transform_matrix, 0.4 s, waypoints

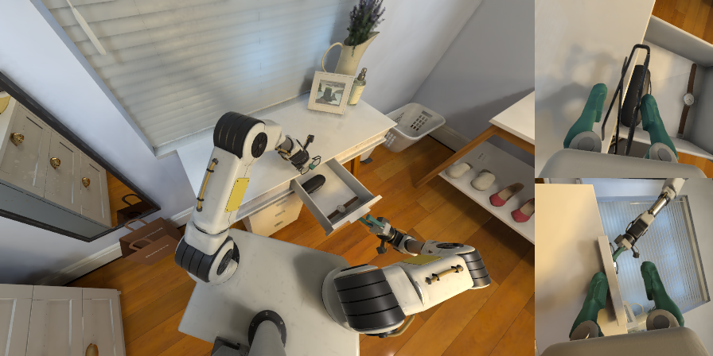R 365 -298 98, 20 91 36, -29 -30 91, 42. L 545 -35 155, 43 -40 -81, -64 -77 4, 41. Camera 13 15 788, 54 14 -83, 25 -97 0
right matrix: -0.935 -0.294 0.198 0.365 0.286 -0.297 0.911 -0.298 -0.209 0.909 0.361 0.098; gripper: 0.042
left matrix: 0.641 -0.636 0.430 0.545 -0.499 -0.771 -0.397 -0.035 0.583 0.040 -0.811 0.155; gripper: 0.041

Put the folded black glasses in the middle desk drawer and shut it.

right matrix: -0.934 -0.298 0.197 0.364 0.287 -0.301 0.909 -0.298 -0.212 0.906 0.367 0.100; gripper: 0.040
left matrix: 0.598 -0.689 0.409 0.508 -0.547 -0.724 -0.421 -0.135 0.586 0.028 -0.810 0.138; gripper: 0.034
